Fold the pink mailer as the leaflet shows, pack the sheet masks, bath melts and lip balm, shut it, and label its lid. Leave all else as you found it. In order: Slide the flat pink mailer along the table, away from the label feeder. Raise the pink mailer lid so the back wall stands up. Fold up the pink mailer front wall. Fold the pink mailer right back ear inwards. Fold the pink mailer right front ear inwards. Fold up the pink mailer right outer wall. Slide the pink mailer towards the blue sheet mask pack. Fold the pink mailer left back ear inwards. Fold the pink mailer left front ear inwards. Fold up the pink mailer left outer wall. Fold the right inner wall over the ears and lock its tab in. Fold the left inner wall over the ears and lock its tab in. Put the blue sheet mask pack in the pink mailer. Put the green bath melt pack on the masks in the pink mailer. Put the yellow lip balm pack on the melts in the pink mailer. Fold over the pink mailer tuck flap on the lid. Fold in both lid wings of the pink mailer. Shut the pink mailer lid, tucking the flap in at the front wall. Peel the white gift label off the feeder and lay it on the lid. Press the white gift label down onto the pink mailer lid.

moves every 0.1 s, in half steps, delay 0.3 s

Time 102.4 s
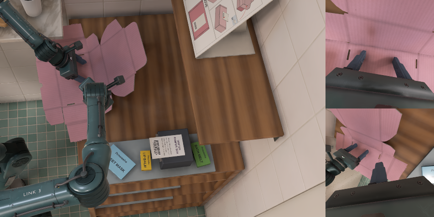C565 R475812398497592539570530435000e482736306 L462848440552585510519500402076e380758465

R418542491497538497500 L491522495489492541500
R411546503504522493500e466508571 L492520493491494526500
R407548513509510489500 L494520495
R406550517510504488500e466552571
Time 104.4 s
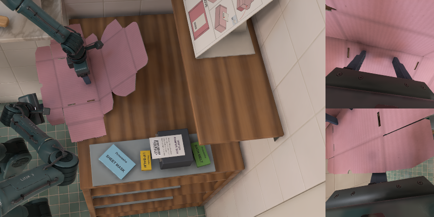C565 R428859408536577552534541415000e458790330 L462848440514599504525501403076e396751458

R531448510498498509500e530466486
R542456512498496514500e536464476
R549464513497496521500e540462469
R558476515496494526500
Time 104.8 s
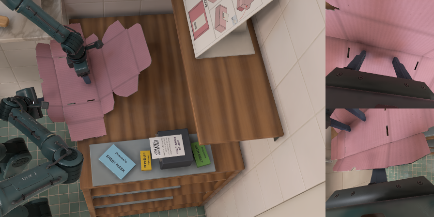C565 R429846408535578552534541415000e463784330 L462848440514599505525501403076e396751459

R561486515496494526500
R567498518496494526500
R557510517496494523500
R541510511498498514500
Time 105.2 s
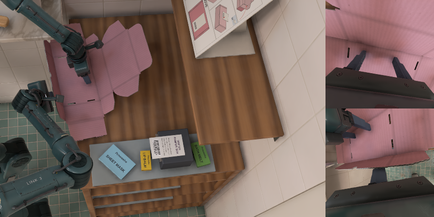C565 R437838411521583551531544416000e470777324 L462848440515599504526501403076e396751458

R515504505500500503500
R478496495502504486500
R448492487503508471500e484504528
R431506483506510466500e471516543
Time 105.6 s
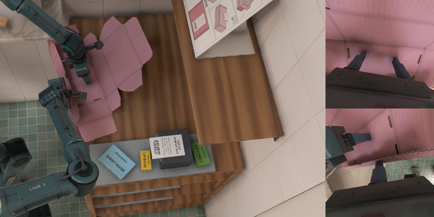C565 R447839413507587549527546415000e473775319 L462848440515599505525501403076e396751458

R434520485507510467500e460528547
R458518490504506480500
R486506498
R500502500498500499500
